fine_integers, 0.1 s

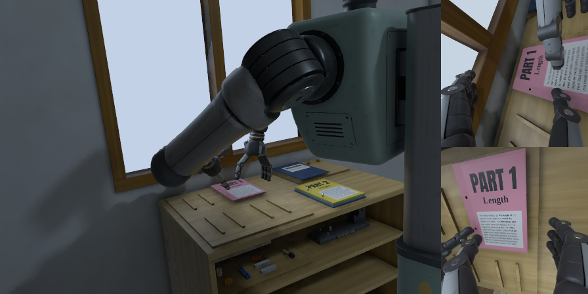R 625 -242 69, 6 21 -97, -29 -93 -22, 116, tips 0 -68 145, 23 67 147, 0 66 147, -23 66 147. L 709 -129 104, 51 -67 -54, -72 0 -69, 126, tips 0 76 145, 23 -74 147, 0 -74 147, -23 -74 147. Base. Camera -289 700 495, 74 -64 -22, -67 -74 -10
62487,-24193,6880,-28858,4334,-479,11581,0,-6754,14527,2303,6651,14701,0,6597,14659,-2303,6597,14675,70925,-12932,10385,-16125,22124,-15018,12610,0,7582,14466,2303,-7407,14654,0,-7407,14654,-2303,-7407,14654,0,0,0

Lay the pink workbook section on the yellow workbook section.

65142,-22564,6747,-28860,4348,-570,11559,0,-6810,14521,2303,6648,14707,0,6606,14651,-2303,6562,14640,73527,-11400,10241,-16134,22102,-14999,12610,0,7590,14459,2303,-7407,14654,0,-7407,14654,-2303,-7407,14654,10,23,1
